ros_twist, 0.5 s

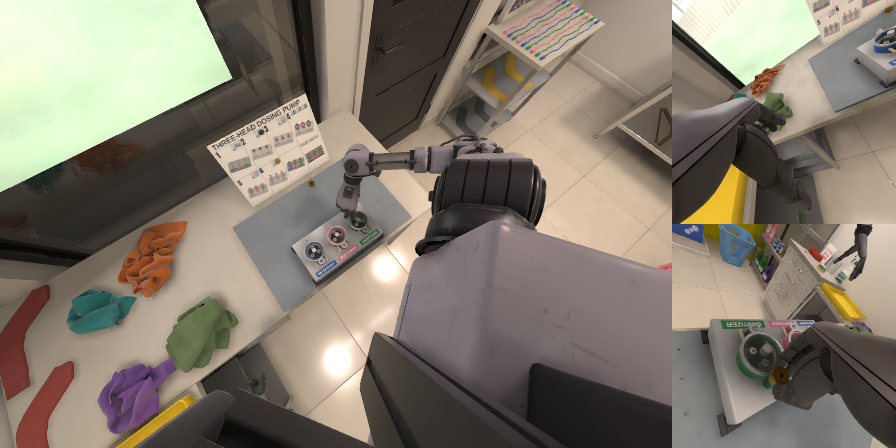R 230 -381 915, 0 -1 -100, -9 100 -1, 18, tips 13 29 124, 22 64 125, 5 61 124, -11 40 64, -27 37 58. L 250 239 1022, 0 0 -100, -94 34 0, 96, tips 15 12 123, 26 -105 124, 5 -106 125, -16 -106 122, -40 -102 103. Base. Camera 177 -49 1732, 10 -30 -95, -94 -33 0

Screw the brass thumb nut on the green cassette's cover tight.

right_twist: {linear: {x: 0.002, y: 0.000, z: 0.000}, angular: {x: -0.01, y: 0.00, z: -1.92}}
right_gripper: {position: 0.003}
right_thumb: {thumb_x: 0.002, thumb_y: -0.018, thumb_z: 0.011}
right_index: {index_x: 0.000, index_y: 0.007, index_z: 0.004}
right_middle: {middle_x: 0.000, middle_y: 0.006, middle_z: 0.006}
right_ring: {ring_x: 0.000, ring_y: 0.000, ring_z: -0.009}
right_little: {little_x: 0.000, little_y: 0.000, little_z: -0.006}
left_twist: {linear: {x: 0.000, y: 0.000, z: 0.000}, angular: {x: 0.00, y: 0.00, z: 0.00}}
left_gripper: {position: 0.096}
left_thumb: {thumb_x: 0.000, thumb_y: 0.000, thumb_z: 0.000}
left_index: {index_x: 0.000, index_y: 0.000, index_z: 0.000}
left_middle: {middle_x: 0.000, middle_y: 0.000, middle_z: 0.000}
left_ring: {ring_x: 0.000, ring_y: 0.000, ring_z: 0.000}
left_little: {little_x: 0.000, little_y: 0.000, little_z: 0.000}
cmd_vel: {linear: {x: 0.000, y: 0.000}, angular: {z: 0.000}}
